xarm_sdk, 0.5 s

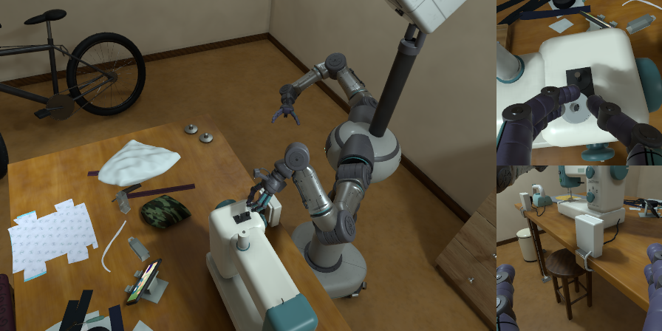R 298 -87 184, -20 98 -7, 98 20 3, 83, tips 0 -50 96, 8 49 97, -8 49 97. L 268 457 330, 48 49 -72, 56 -81 -17, 9, tips 0 10 95, 8 -5 95, -8 -14 97. Camera 123 1013 1060, 19 -67 -72, -95 -32 5
right.set_servo_cartesian([298.5, -87.2, 184.0, 157.9, -85.7, 123.5])
right.set_gripper_position(850)
right.move_thumb(0.0, -49.8, 96.1)
right.move_index(7.6, 49.0, 96.9)
right.move_middle(-7.6, 49.0, 96.9)
left.set_servo_cartesian([268.3, 457.3, 330.1, -166.4, -42.0, 25.7])
left.set_gripper_position(87)
left.move_thumb(0.0, 10.3, 95.5)
left.move_index(7.6, -5.1, 94.6)
left.move_middle(-7.6, -14.0, 97.0)

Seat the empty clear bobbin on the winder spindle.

right.set_servo_cartesian([298.3, -87.2, 183.8, 157.8, -85.7, 123.5])
left.set_servo_cartesian([290.6, 477.3, 323.1, -163.7, -39.0, 24.0])
left.set_gripper_position(0)
left.move_thumb(0.0, 0.4, 91.5)
left.move_index(7.6, -2.9, 93.6)
left.move_middle(-7.6, 1.0, 91.7)
